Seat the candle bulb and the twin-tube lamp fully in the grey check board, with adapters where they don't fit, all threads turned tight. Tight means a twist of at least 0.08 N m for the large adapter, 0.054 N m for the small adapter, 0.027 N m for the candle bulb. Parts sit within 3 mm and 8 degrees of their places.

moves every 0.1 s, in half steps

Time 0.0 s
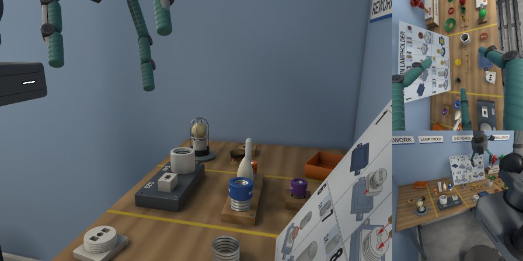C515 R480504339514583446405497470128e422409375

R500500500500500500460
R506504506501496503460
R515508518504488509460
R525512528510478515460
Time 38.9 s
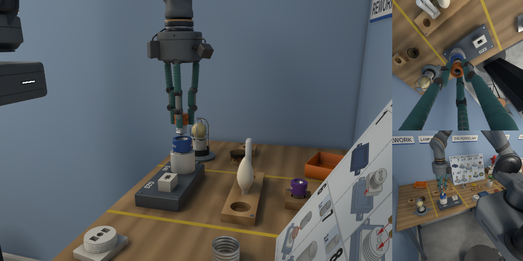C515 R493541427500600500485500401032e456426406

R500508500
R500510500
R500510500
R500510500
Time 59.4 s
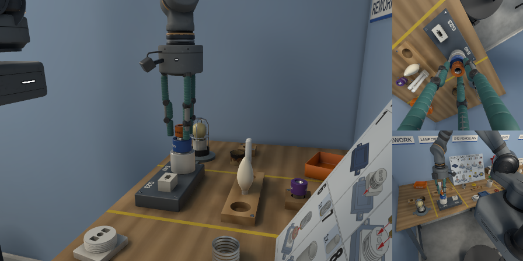C515 R493548427500600500400500504041e460428409

R500500500500398500500
R500500500502436501500
hold
R500500500500496500500
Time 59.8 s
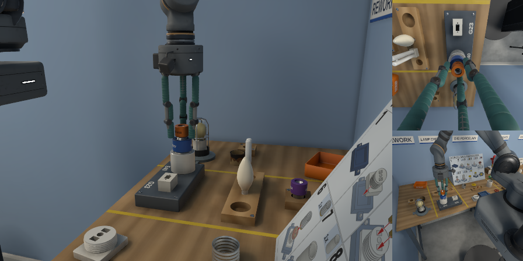C515 R493548427500600500410500457041e460429409

R500500500500500500489
hold
hold
hold
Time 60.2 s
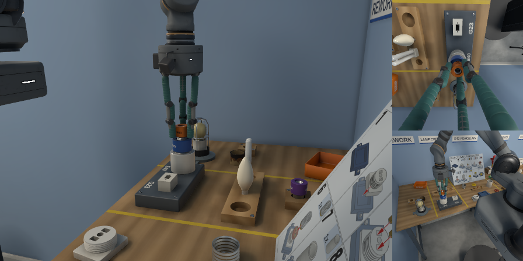C515 R493548427500600500410500456032e460429409

R500500500498508499500
R500500500498546499500
R500500500498588499497
R501500498500606500500
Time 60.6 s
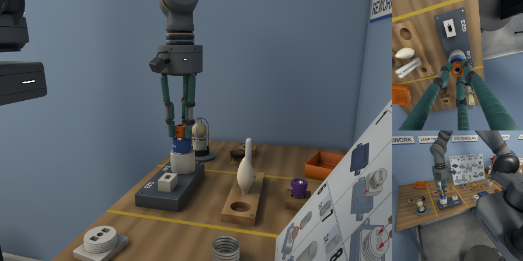C515 R493548427500600500401500489032e460428409

R501500498500610500500e500502496
R500500500498610499500
R500500500498610499500
R501500498498610499500
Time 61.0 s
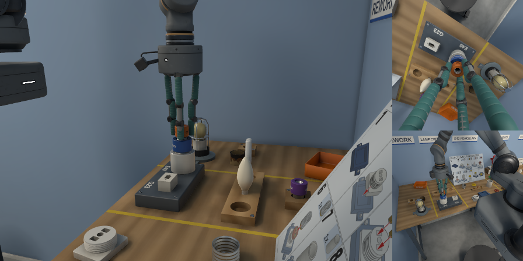C515 R493548427500600500425500566032e460428409

R501500498498610499500
R501500498498610499500
R501500498498610499500
R501500498498610499500
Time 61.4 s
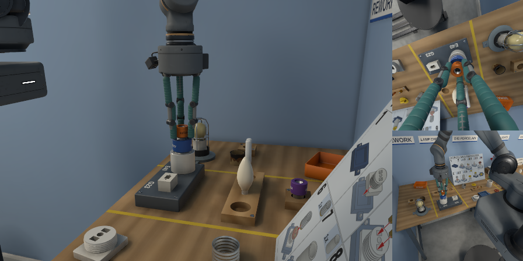C515 R493548427500600500498500600032e461428410

R501500498498610499500
R501500498498610499500
R501500498498610499500
R500500500498610499500
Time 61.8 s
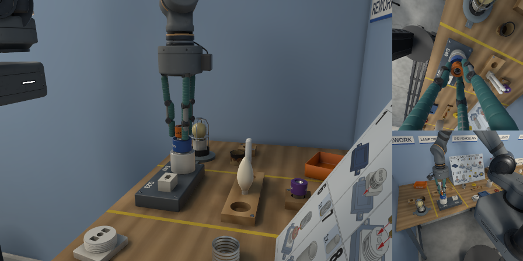C515 R493548427500600500573500568032e461427411

R500500500497610501500
R501500498497610501500
R500500500498608499500
R500500500498596499500
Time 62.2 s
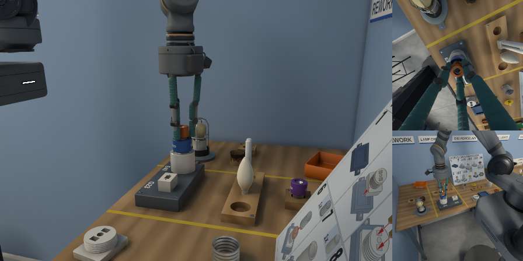C515 R493548427500600500600500493032e462426413

R500500500498582499500
R500500500498562499500
R500500500498542499500
R500500500499522502500
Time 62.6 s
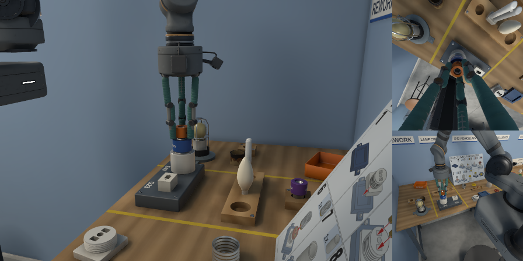C515 R493548427501600500585500447032e462426414

R500500500499508502500
hold
hold
R500500500500500500509
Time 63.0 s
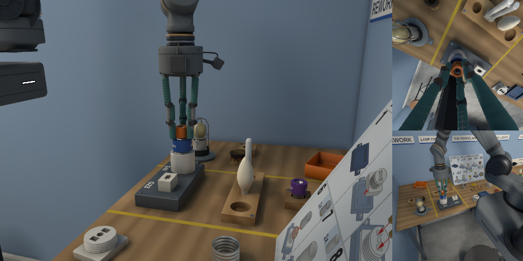C515 R493548427500600500583500444032e462426414

hold
hold
hold
hold
hold
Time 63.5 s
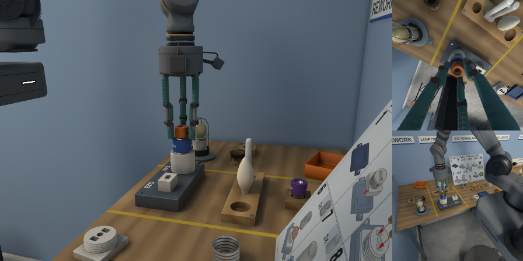C515 R493548427500600500583500444041e462426414

R500486500500484500507
R501470498500466500500
R502458497500448500500
R507454492502436501500
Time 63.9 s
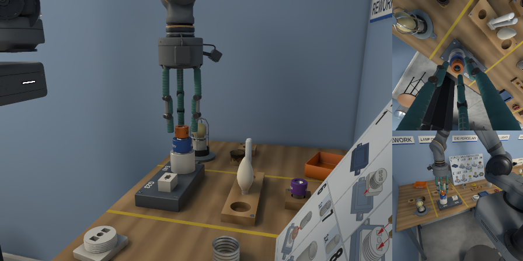C515 R493543426500600500594500465048e459423412

R522464483502426501500
R537480473502418501500
R543494465502412501500
R544500463502408501500
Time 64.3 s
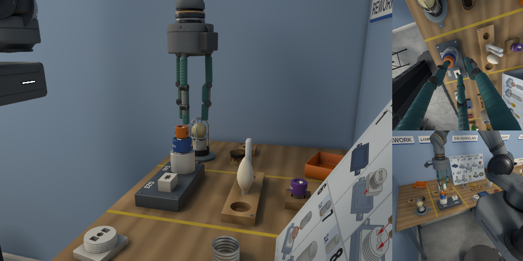C515 R500537421500600500597500525048e460423406

R544502463503406499500
R543504465501406498500
R542508464501404498500
R543510465501404498500
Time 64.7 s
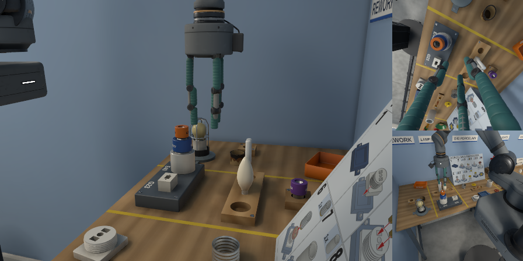C515 R509538413500600500557500582048e465428401

R544510463500406500500
R544510463500406500500
R546514464503406499500
R546520464503408499500
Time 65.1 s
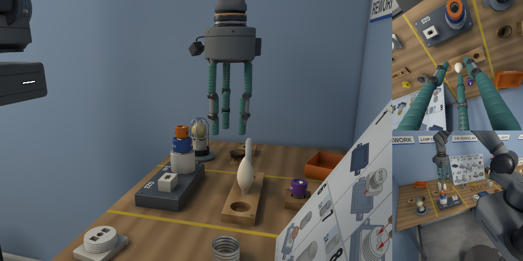C515 R519541405500600500489500599048e471434396

R543526465501414498500
R538532471501424498500
R523532481501446498500
R509528492501470498500
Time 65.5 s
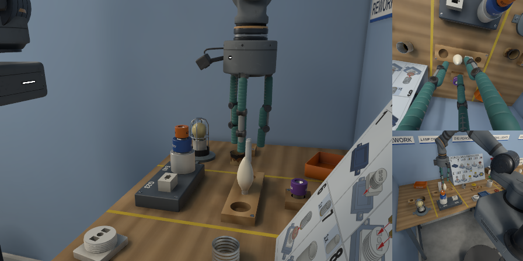C515 R527548399500600500439500579048e477442393

R503516499
R502504501498496499500
hold
hold
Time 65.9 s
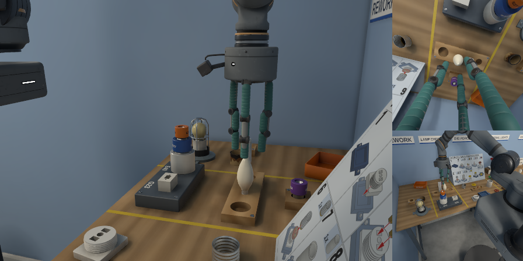C515 R527550399500600500434500575048e478444393

R499514502
R499530502
R499546502
R500556500
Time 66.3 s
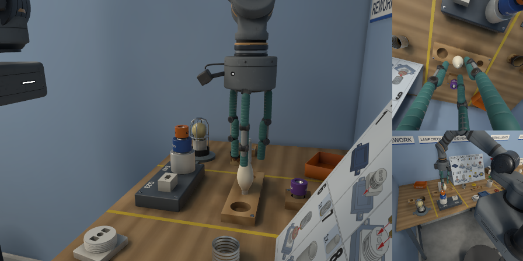C515 R527554399500600500434500575048e480447393

R500558500
R500554500
R500542500
R500528500
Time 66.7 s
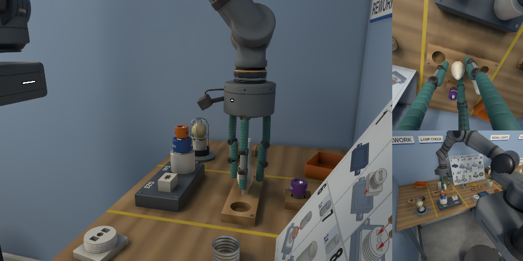C515 R527566399500600500434500575048e483454394

R500512500
hold
R500500500
R500500500500500500483
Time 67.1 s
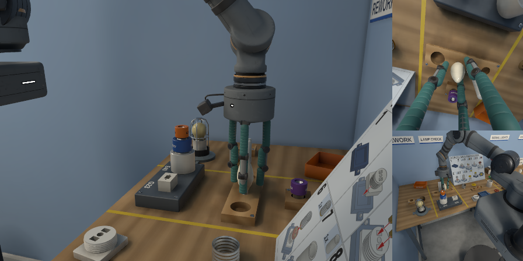C515 R527569399500600500434500575048e483455394

hold
hold
hold
hold
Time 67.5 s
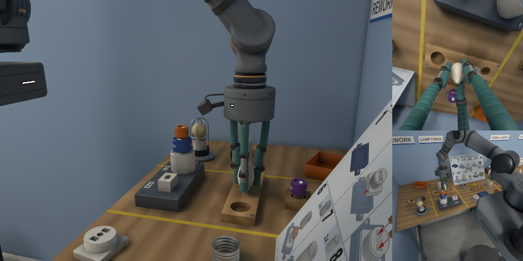C515 R527569399500600500434500575033e483455394

hold
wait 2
R500480500
R499454502
R496428502
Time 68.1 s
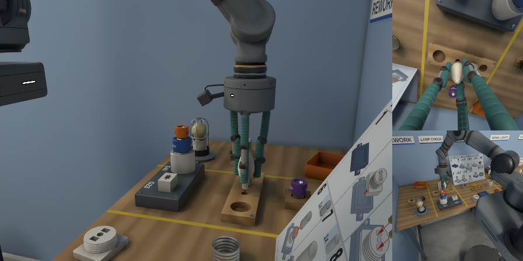C515 R527564399500600500434500575033e482452394

R493410505
R484404512502494501500
R475408520502480501500
R466422526499448502500e454452503
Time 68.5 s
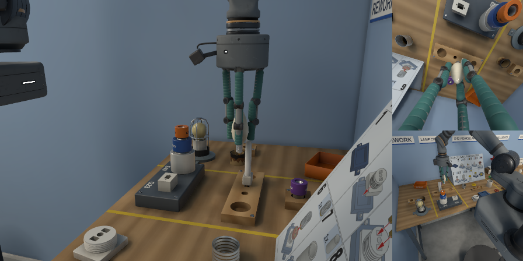C515 R523542402501600500426500567033e474438394

R460440532499418502500e458460508
R458454533502404501500
R458466536502402501500
R457474535499402502500
